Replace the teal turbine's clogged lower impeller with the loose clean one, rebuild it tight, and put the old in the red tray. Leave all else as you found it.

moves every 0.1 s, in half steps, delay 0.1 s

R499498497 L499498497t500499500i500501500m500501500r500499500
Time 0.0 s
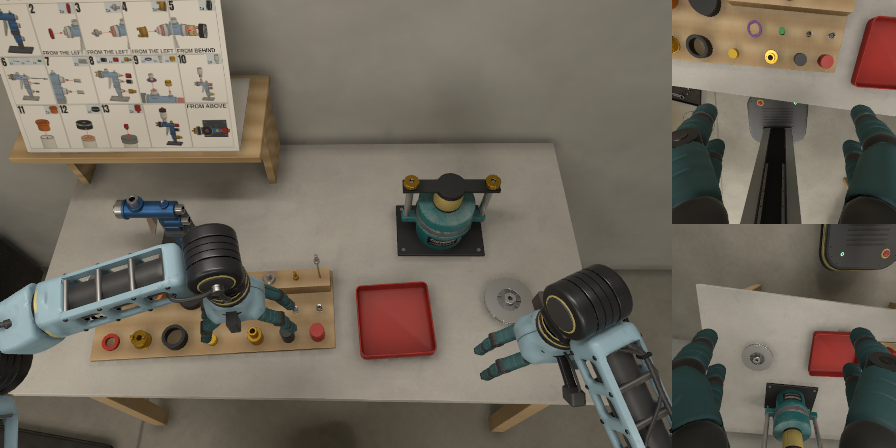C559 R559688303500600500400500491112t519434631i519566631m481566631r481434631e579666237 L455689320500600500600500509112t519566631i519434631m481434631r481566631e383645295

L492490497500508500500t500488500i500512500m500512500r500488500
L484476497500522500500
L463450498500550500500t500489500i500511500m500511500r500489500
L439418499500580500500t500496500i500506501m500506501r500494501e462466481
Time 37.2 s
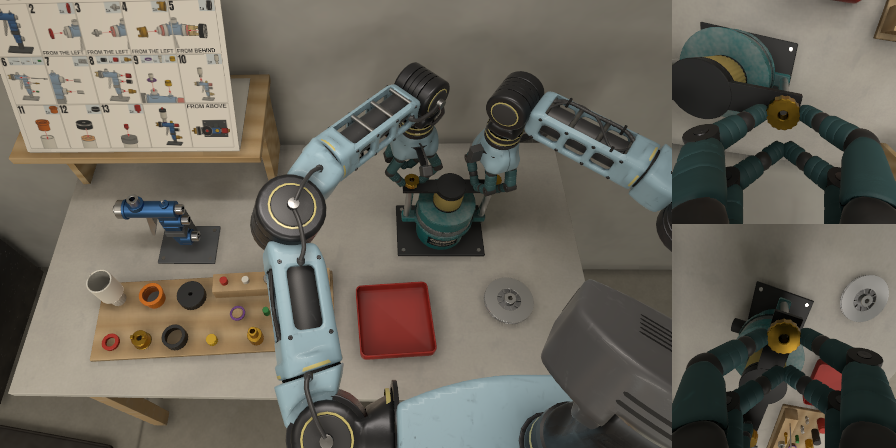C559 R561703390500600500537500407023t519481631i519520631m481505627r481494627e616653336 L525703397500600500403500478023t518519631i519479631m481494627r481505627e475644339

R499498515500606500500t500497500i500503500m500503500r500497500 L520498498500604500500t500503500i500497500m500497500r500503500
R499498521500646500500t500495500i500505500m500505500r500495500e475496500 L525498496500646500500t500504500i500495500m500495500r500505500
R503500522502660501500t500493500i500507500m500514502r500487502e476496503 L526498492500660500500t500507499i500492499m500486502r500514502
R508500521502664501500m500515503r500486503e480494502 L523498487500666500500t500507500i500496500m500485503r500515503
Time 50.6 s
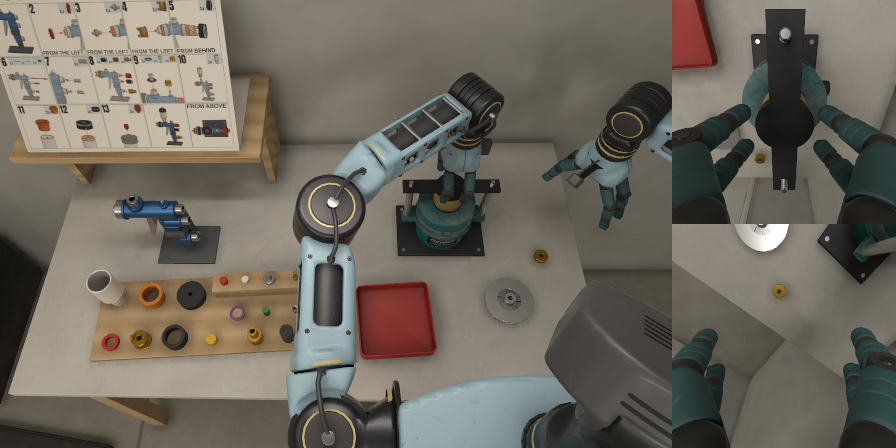C559 R603701380500600500442500581112t519434631i519566631m481566631r481434631e651650320 L546706392500600500505500600057t518537631i519464631m481463631r481537631e488648341

hold
hold
Lt500494500i500506500m500506500r500494500
L497500497t500488500i500512500m500512500r500488500
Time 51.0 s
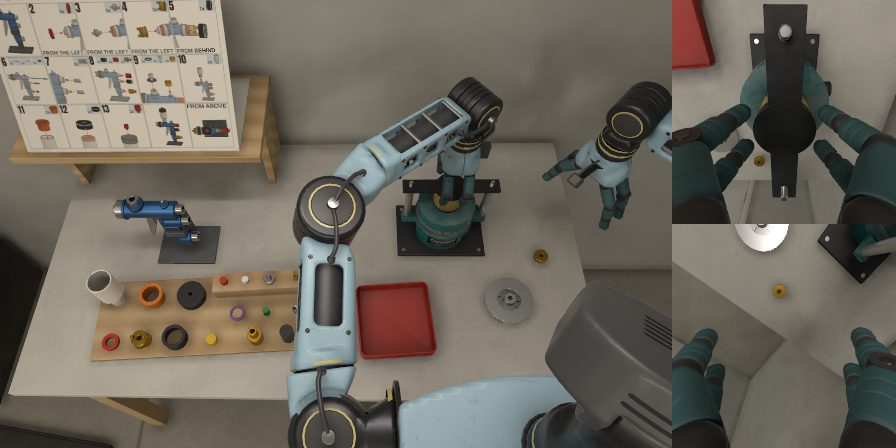C559 R603701380500600500442500581112t519434631i519566631m481566631r481434631e651650320 L546708392500600500505500600057t518537631i519464631m481463631r481537631e488650341

Lt500488500m500512500r500488500
Lm500508500r500492500
L499500497t500495499i500509498m500510498r500491498
Lt500488496i500520494m500521493r500480494
Lt500482494i500529490m500529489r500472490
Li500528490
hold
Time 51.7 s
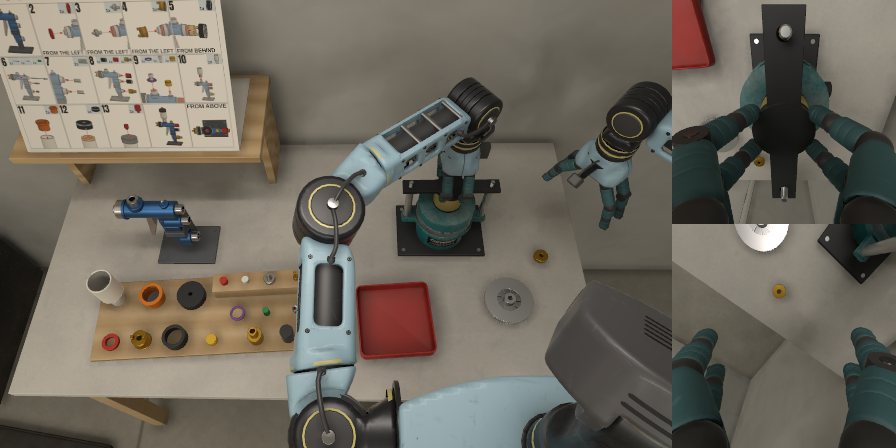C559 R603701380500600500442500581112t519434631i519566631m481566631r481434631e651650320 L546708392500600500505500600039t519528630i519472630m481472631r481528631e488650341

Lt500484495
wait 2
Rt500498499i500501499m500501499r500499499
Rt500490496i500509496m500509496r500491496
Rt500480489i500519489m500519489r500481489
Rt500476485i500525484m500525484r500475484
Rt500481486i500521485m500521485r500479485
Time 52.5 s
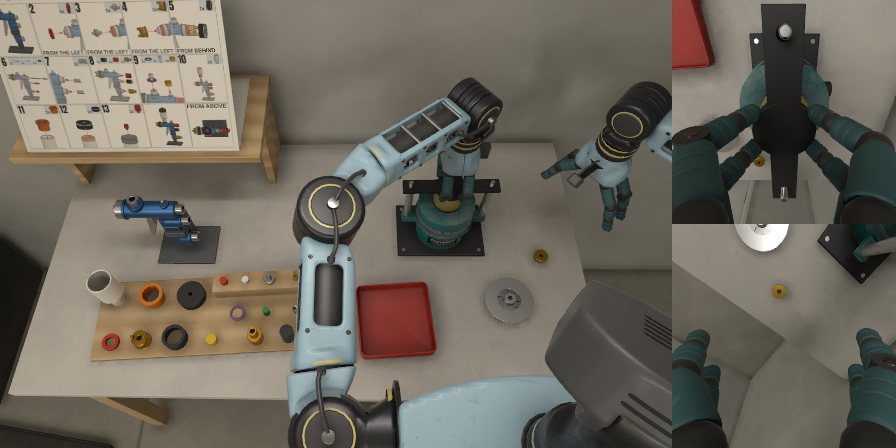C559 R603701380500600500442500581112t519425627i519574628m481573628r481427628e651650320 L546708392500600500505500600039t519528630i519472630m481472631r481528631e488650341

hold
hold
hold
hold
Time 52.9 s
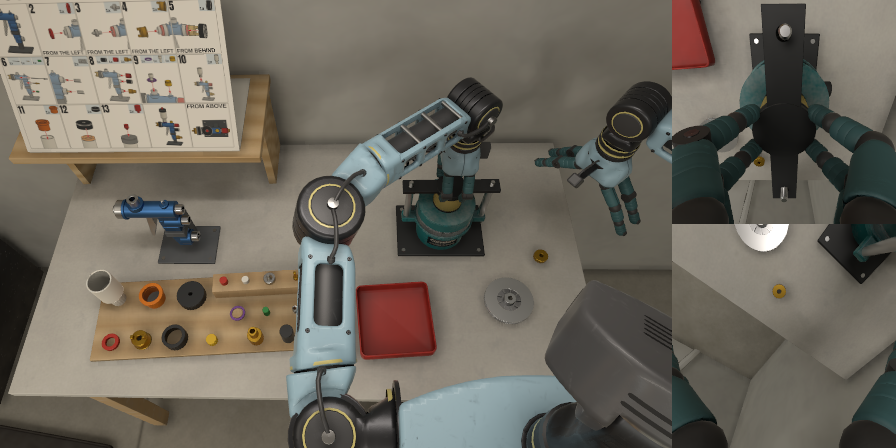C559 R603701380500600500442500581112t519406613i519594613m481594613r481406613e651650320 L546708392500600500505500600039t519528630i519472630m481472631r481528631e488650341

Rt500513509i500487508m500487508r500513508 L497490497
L497478497
Rt500513508i500488507m500488507r500512507 L497454497
R494498498t500511506i500488507m500488507r500512507 L494436498500498500500
R481498500t500510506i500489507m500490507r500510507 L480436498500492500500
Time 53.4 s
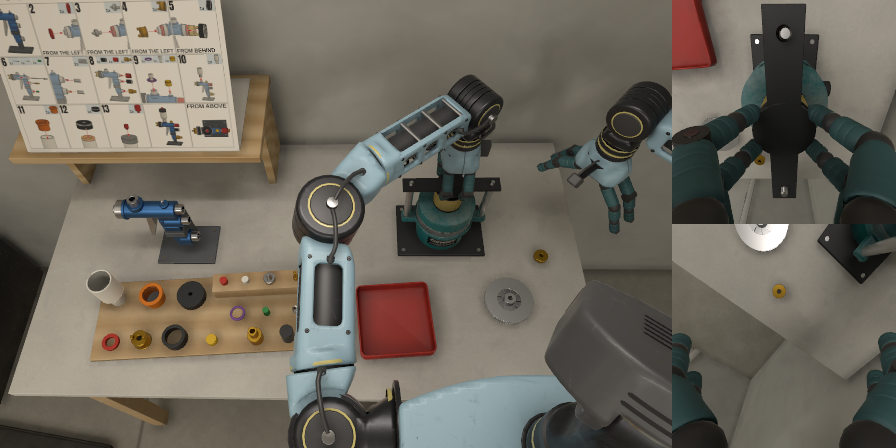C559 R603701380500600500442500581112t519418622i519583621m481582621r481418621e651650320 L546705392500600500505500600039t519528630i519472630m481472631r481528631e488649341

R461498504t500503502i500492505m500492505r500508505 L458448501500484500500
R424498513t500502502i500497502m500497502r500503502 L416466506500468500500
R388498520t500504502i500494503m500493503r500508503 L377484510500450500500
R357500524t500513505i500482506m500481506r500519506e393492562 L344500512500432500500
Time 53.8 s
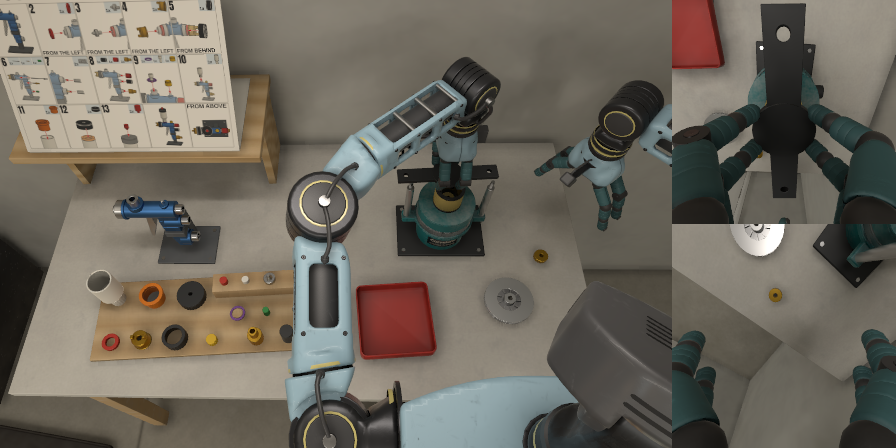C559 R597701381500600500442500582112t519426626i519573627m481573627r481427627e645650324 L539697393500600500495500600039t519528630i519472630m481472631r481528631e480644340

R339500527t500504502i500496502m500495502r500505502 L327516513500420500500
R333498527t500509504i500485505m500486505r500514505 L324550511500418500500
R331502528t500494498i500509497m500509497r500490497 L326588510500420500500
R335518528m500509497 L348628509500434500500
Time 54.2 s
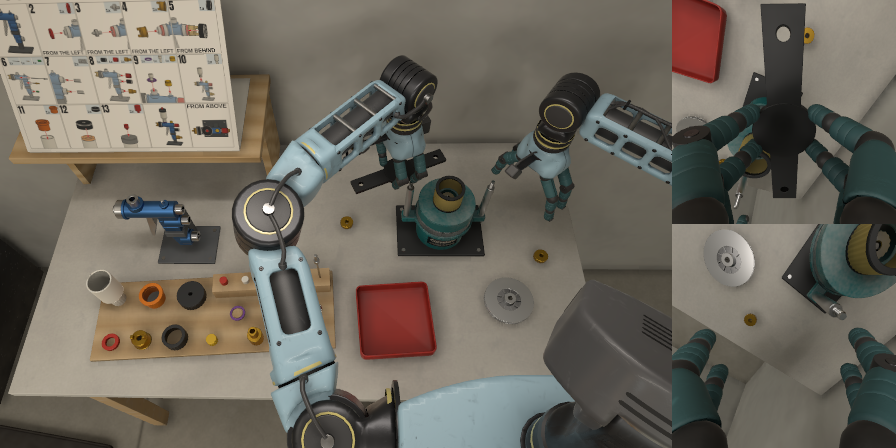C559 R576701386501600499442501581112t519434630i519564631m481563631r481437631e630649332 L516699396500600500460500592039t519528630i519472630m481472631r481528631e466645337

R344536526e341522521 L377654508500448500500e443560481
R374544519 L419666503499468502500
R409542514 L456662500i501527490m501527490r501473490
R448528506 L484644497i501527490m501527490r501473490
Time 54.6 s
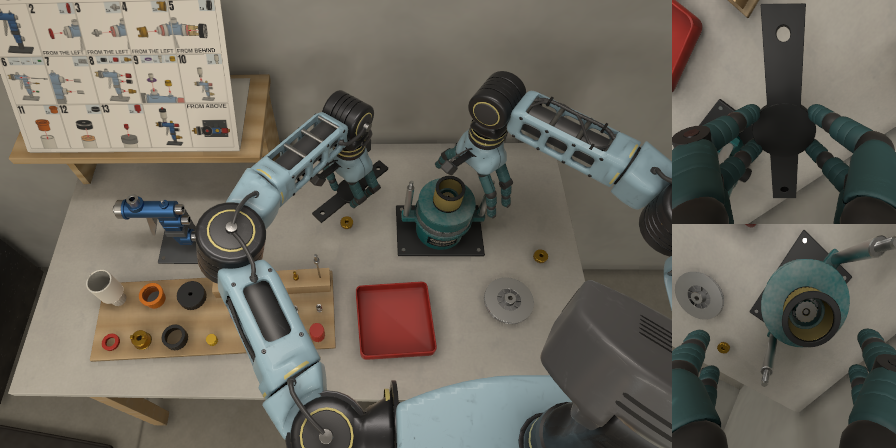C559 R552705391501600499442502582112t519429628i519571628m481571628r481429628e607652337 L495720398501600500434501575039t519528630i519472630m481472631r481528631e455653333

L499622496502498501500i501527490m501527490r501473490
L503590497i501527490m501527490r501473490
L503562497i501527490m501527490r501473490
R501500498 L503534499i501527490m501527490r501473490
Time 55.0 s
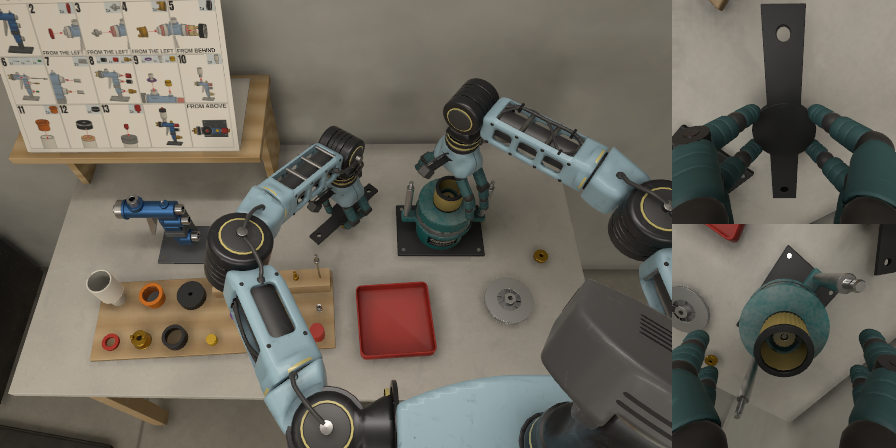C559 R545708392500600500442501582112t519428628i519572628m481571628r481428628e599654337 L493742398500600500431500573039t519527630i519472630m481472631r481528631e456663335

L503516497i501527490m501527490r501473490
Li502527490m502527490r502473490
Li502527490m502527490r502473490
Li502527490m502527490r502473490
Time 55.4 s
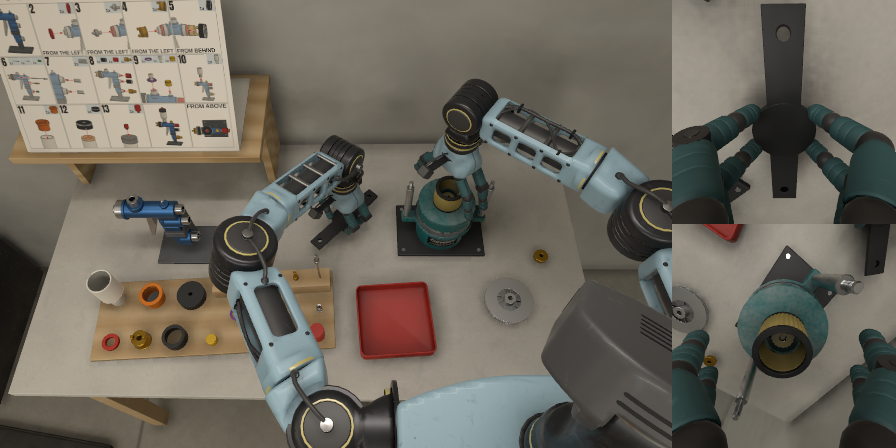C559 R545709392500600500442500582112t519428628i519572628m481571628r481428628e599654337 L493746398500600500432500573039t519527630i519472630m481472631r481528631e457664335

Li502527490m502527490r502473490
Li502527490m502527490r502473490
Li502527490m502527490r502473490
L503496499i502527490m502527490r502473490
R506498496 L505496497i502527490m502527490r502473490
Li502527490m502527490r502473490
L505496497i502527490m502527490r502473490
R505500497 Li502527490m502527490r502473490
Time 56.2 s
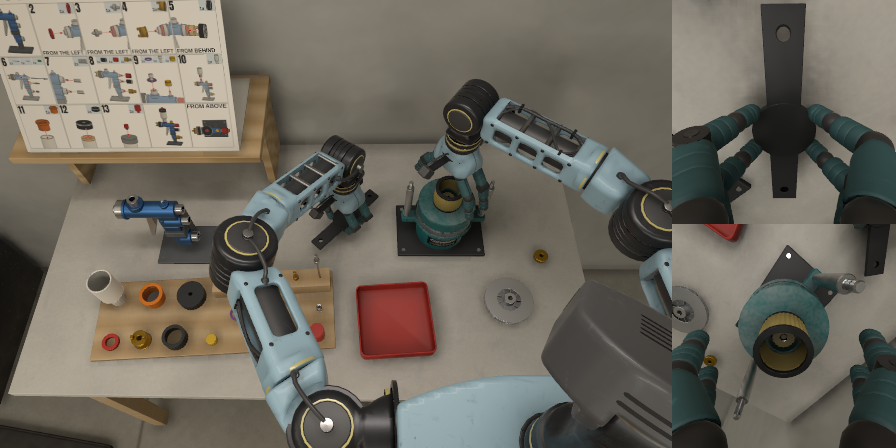C559 R545709392500600500442500581112t519428628i519572628m481571628r481428628e599654337 L494745398500600500432500573039t519527630i519472630m481472631r481528631e457664335

Li502527490m502527490r502473490
Li502527490m502527490r502473490
Li502527490m502527490r502473490
R503502497 L503500499i502527490m502527490r502473490
R503512497 L503508499i502527490m502527490r502473490
R501528496 L503516499t499485496i502527490m502527490r502473490
